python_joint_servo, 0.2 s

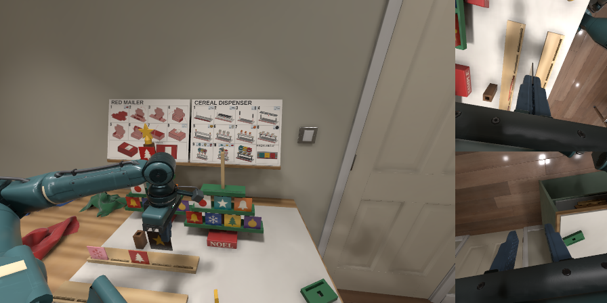R joints 123 85 -108 132 100 -90 17, 337 -313 258, 15 10 -98, -51 86 1, 42. L joints 112 89 -103 134 95 -100 161, 291 355 219, -3 8 -100, -90 -43 0, 1. Torso joints 413. Base. Head 31 20. Camera 109 48 582, 81 48 -34, 52 -86 0
right.servo_j([2.154, 1.487, -1.881, 2.301, 1.741, -1.563, 0.290])
right.gripper.move(0.042)
left.servo_j([1.947, 1.551, -1.794, 2.342, 1.654, -1.752, 2.806])
left.gripper.move(0.001)
torso.move(0.413)
base.move(0.000, 0.000, 0.000)
head.move(0.541, 0.350)

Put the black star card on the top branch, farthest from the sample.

right.servo_j([2.153, 1.489, -1.882, 2.301, 1.741, -1.562, 0.289])
left.servo_j([2.012, 1.348, -1.819, 2.210, 1.733, -1.733, 2.868])
left.gripper.move(0.000)
head.move(0.539, 0.350)
